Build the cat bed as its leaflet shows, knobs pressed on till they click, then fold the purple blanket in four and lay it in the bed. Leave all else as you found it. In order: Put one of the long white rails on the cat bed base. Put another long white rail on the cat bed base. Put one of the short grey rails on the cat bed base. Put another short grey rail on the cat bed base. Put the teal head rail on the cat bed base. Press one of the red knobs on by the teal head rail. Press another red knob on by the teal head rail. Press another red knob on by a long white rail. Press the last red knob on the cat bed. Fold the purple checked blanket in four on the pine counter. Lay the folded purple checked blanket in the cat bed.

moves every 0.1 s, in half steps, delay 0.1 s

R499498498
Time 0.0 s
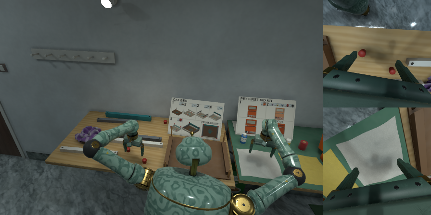C531 R658731483499600501406499534110e663704416 L456741498500600501406500534110e416679437

hold
R499498498500496500500 L499498498
R498498497500488500500
R497496495500482500500
R495496493500476500500
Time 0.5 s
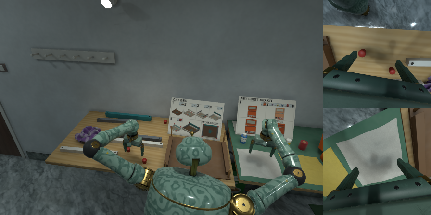C531 R657731483499600500404499528110e663703416 L456741498500600501406500534110e416679437

R494494492500468500500
R494494492503462501500e503500493
R490492490503456501500e504504495
R489492488500448500500e503500493
R491492487500442500500e502496492
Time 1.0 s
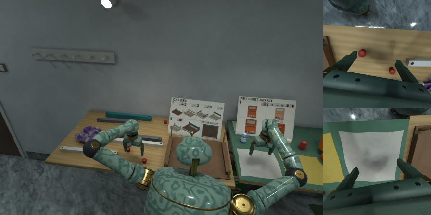C531 R655729480499600502400499492110e664703414 L456741498500600501406500534110e416679438

R490492485500438500500e504494488
R488492482500434500500e504496488
R486492483500428500500e504500488
R486490483502424499500e504498488
R486490480502420499500e504498485
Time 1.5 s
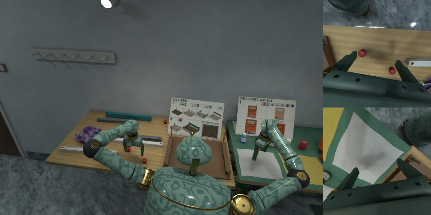C531 R652727476499600502425500433110e664702411 L456741498500600501406500534110e416679437

R485492479500418500500e503496486
R484492477500414500500e503494486
R484492477500412500500e504500485
R484492477502410499500e503496486
R484494477502410499500e503496483
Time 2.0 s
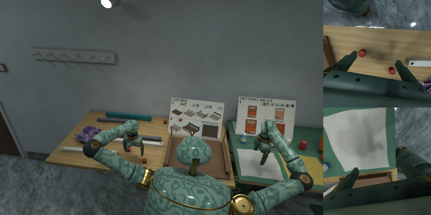C531 R648725471499600502499502400110e665702407 L456741498500600501406500534110e416679437

R485494474500410500500e503498486
R485494474500410500500e503498486
R485496474499410498500e503498486
R485494474501412497500e503498486
R487496475502414499500e503500486
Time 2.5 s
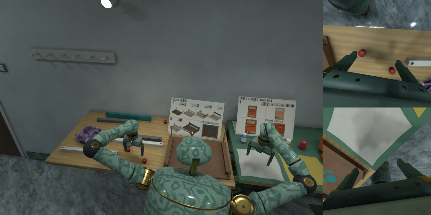C531 R643724464499600502576502435110e666701403 L456741498500600501406500534110e416679437

R489498476500418500500e503500486
R487498477500420500500e503500486
R486498476499424498500e503500486
R489498476499428498500e502502489
R491498480498434501500
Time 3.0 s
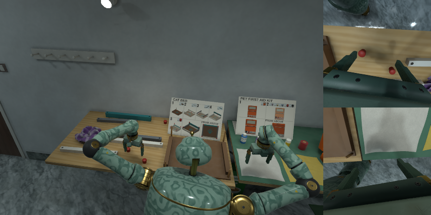C531 R640724457500600501600500507110e667701399 L456741498500600501406500534110e416678438

R490500482498438501500
R490500482499444498500
R492500481499450498500e501502494
R494498485500456500500e502506496
R495500489498462501500
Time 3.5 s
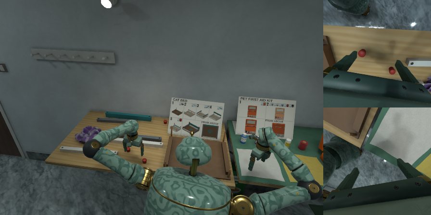C531 R637724453500600500581500558110e667701396 L456741498500600501406500534110e416679437

R496500491498468501500
R496500491500476500500
R497500492500484500500
R498498497500490500500
hold
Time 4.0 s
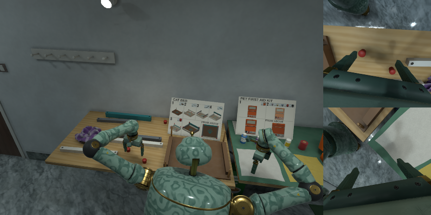C531 R636724451500600500564500576110e668701394 L456741498500600501406500534110e416679438

hold
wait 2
L499500503502500499500
L498498511506502498500
L496498519511502498500e495506496
L495496528514502495500e497506495
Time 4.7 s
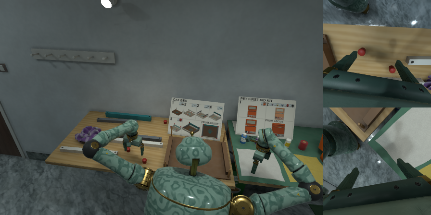C531 R636724451500600500564500577110e668701394 L456741500501600504406500535110e415679438

L493494539520504494500e491512494
L490492548524506493500e488516493
L486488558530508494500e488520493
L485486566534508493500e485524493
L480480574540510494500e484526494
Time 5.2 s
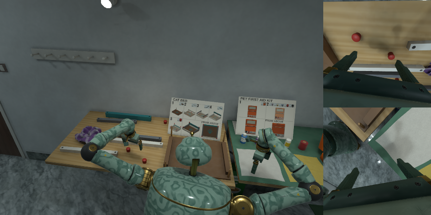C531 R636724451500600500564500577110e668701394 L453739513508596525408497539110e413683436

L475472580545512498500e484528494
L471462585549514500500e482532495
L469454589554516504500e482536495
L466446589559518508500e483538497
L463438588562520513500e483540500
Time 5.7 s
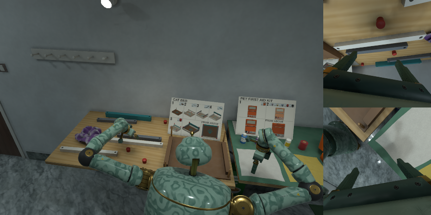C531 R636724451500600500564500577110e668701394 L446730536514576563414478546110e408691436

L463428584564520519500e485540503
L466420577569520526500e486542505
L470414569570522532500
L474410557572522538500
L484410545575520546500
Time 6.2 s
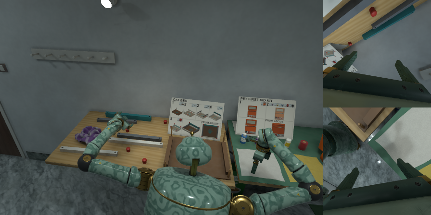C531 R636724451500600500564500577110e668701394 L437709558519530594434433535110e404703438

L497412531577520552500
L512418518575520556500
L527432508571520558500
L544448504567520558500
L560464500562520559500
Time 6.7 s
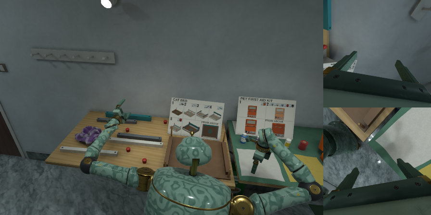C531 R636724451500600500564500577110e668701394 L440689564536478590481403484110e403714444

L575478492562522562500
L585494486560524563500
L593514480559526564500
L595532476555528566500
L594548474552532569500
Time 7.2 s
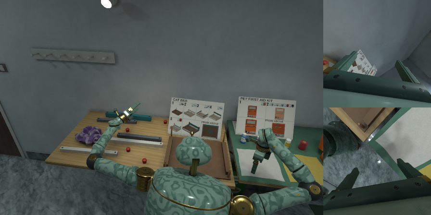C531 R636724451500600500564500577110e668701394 L463687561572467560525431432110e406721457

Re499500498 L588562473549534571500e523504552
L577574474544534572500e523496547
L561578473540534569500e523486545
L547588480533534569500e527482547
L528584484530534569500e528476541
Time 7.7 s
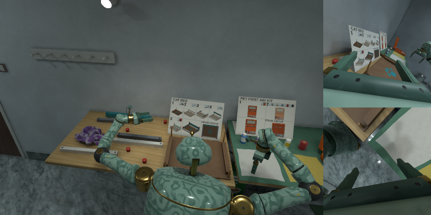C531 R636724451500600500564500577110e668701394 L484707554597507525526488404110e413721470

L509578484525534568500e530470540
L492570488519530567500
L477560494515526565500
L463548496511524563500
L454534497506520559500
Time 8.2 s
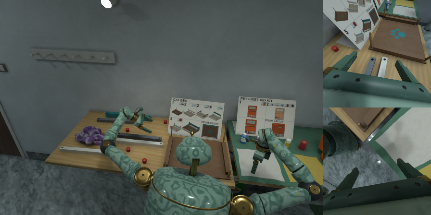C531 R636724451500600500564500577110e668701394 L483727551579561506495516401110e421714480

L451520500502514557500
L447508500500510553500
L444496500500506549500
L446486498499502544500
L450478498498500540500
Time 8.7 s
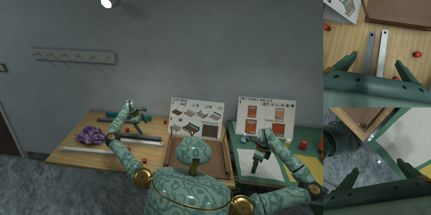C531 R636724451500600500564500577110e668701394 L468730551541591500477511403110e428704485

L453474496498498533500
L458472495499496530500e516474501
L462472494499494527500e514480503
L469472494499494523500
L475474495498494518500
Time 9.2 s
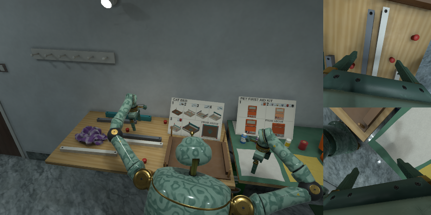C531 R636724451500600500564500577110e668701394 L456722550513599500479503402110e432695485

L479476495499494516500
L484480494499494513500e508490502
L488484496501496509500
L491490497501496504500
L495494496499498503500
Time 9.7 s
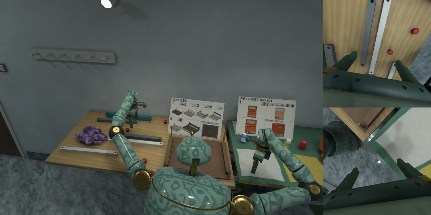C531 R636724451500600500564500577110e668701394 L451717549501600500484500401110e435691485

L499498498
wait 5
L499498498
hold
L501498497
hold
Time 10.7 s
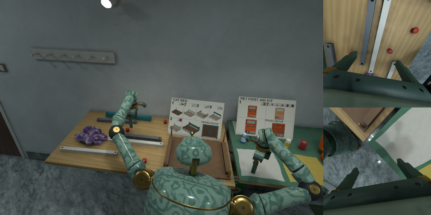C531 R636724451500600500564500577110e668701394 L451716549500600500484500401110e435690485

hold
L499520498500500500460
L499546498500500500460
L497574499500500500462
L499592498
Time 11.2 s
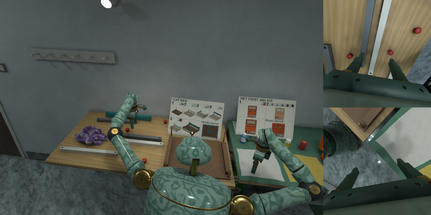C531 R636724451500600500564500577110e668701394 L451724549500600500484500401060e433694484

L498596497
L498588497
L501566497
L501542497
L499518498
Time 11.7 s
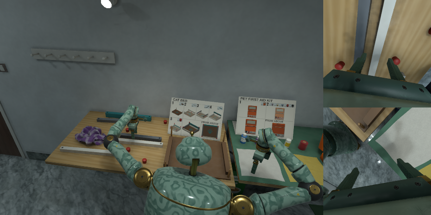C531 R636724451500600500564500577110e668701394 L451747549500600500484500401060e425707483

L499504498
hold
hold
L500516500
L499536498
L499552498
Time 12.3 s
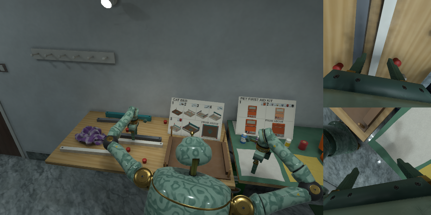C531 R636724451500600500564500577110e668701394 L451750549500600500484500401060e425709483

L500558500
L499548498
L501534497
L501516497502500499500
hold
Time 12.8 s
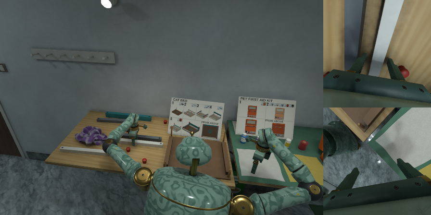C531 R636724451500600500564500577110e668701394 L451763549500600500484500401060e423715483

hold
L500500500500500500460
L500500500500500500460
L499498498500500500460
L499498498500500500490
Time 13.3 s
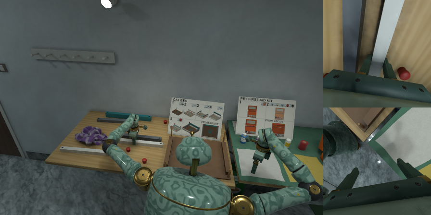C531 R636724451500600500564500577110e668701394 L451764549500600500484500401029e423715482

L499498498500500500490
L500498500500500500490
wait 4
L501476497
L502452496
L510424493
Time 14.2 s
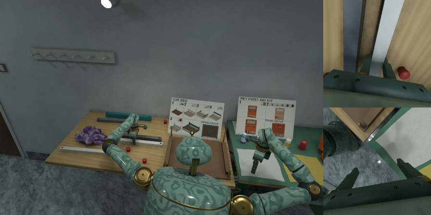C531 R636724451500600500564500577110e668701394 L451762549500600500484500401029e423714482

L520406486
L538408474
L555420460
L570438450
L578456444
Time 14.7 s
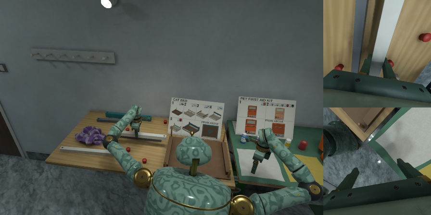C531 R636724451500600500564500577110e668701394 L459740544500600501484501401029e425706482

L585474440
L588486437
L588494434
L587496436
L588498437
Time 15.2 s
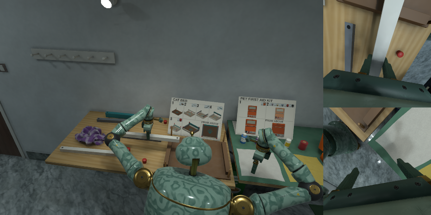C531 R636724451500600500564500577110e668701394 L482734527500600501484501401029e428703485

L590498436500502500500
L588498434
L587498436
L588500437
L588500437
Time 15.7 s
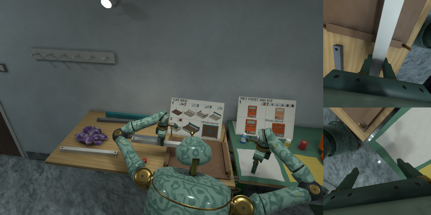C531 R636724451500600500564500577110e668701394 L506733510500600501484501401029e439701493

L588498437
L590498436
L590500436
L588500437
L588502437
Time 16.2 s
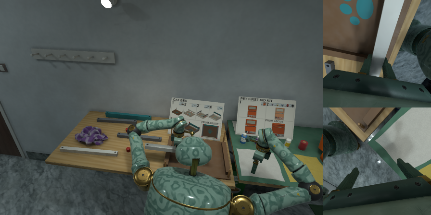C531 R636724451500600500564500577110e668701394 L531734493500600501484500401029e462700501

L588506437
L583512441
L571516449
L547522463
L527524479
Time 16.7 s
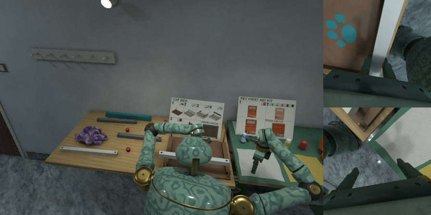C531 R636724451500600500564500577110e668701394 L553736477500600500484500401029e488700503

L510514490
hold
hold
hold
hold
L501504497
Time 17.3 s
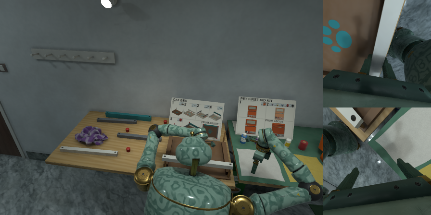C531 R636724451500600500564500577110e668701394 L557740474500600500484500401029e492702503

L504510495
L505512497
L505510497501502497500e505516504
L502512496
L499514498500500500500
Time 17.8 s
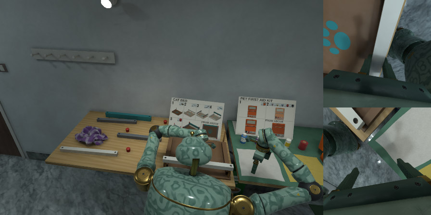C531 R636724451500600500564500577110e668701394 L558743473501600500483500401029e493705503

L499514498
L499514498
R499500498 L499514498
L499512498
L499506498
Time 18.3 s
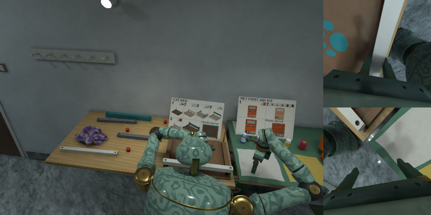C531 R636724451500600500564500577110e668701394 L558747473501600500483500401029e493708504

hold
hold
L499516498
L499534498
L499544498
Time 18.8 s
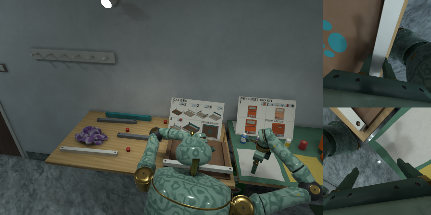C531 R636724451500600500564500577110e668701394 L558750473501600500483500401029e493710505

L499544498
L499532498
L499518498
L499508498
hold
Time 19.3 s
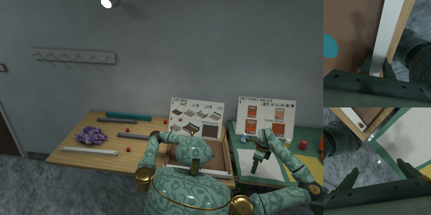C531 R636724451500600500564500577110e668701394 L558760473501600500483500401029e493716506

hold
R499498498500500500460 L500498500500500500517
R499498498500500500460
R499498498500500500460
R500500500500500500483
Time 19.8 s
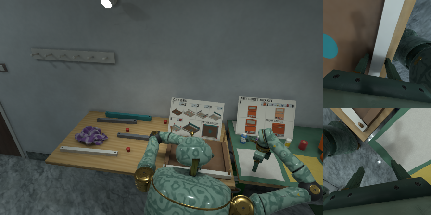C531 R636724451500600500564500577070e668701394 L558760473501600500483500401046e493716506

hold
hold
R499498498
hold
L501496497
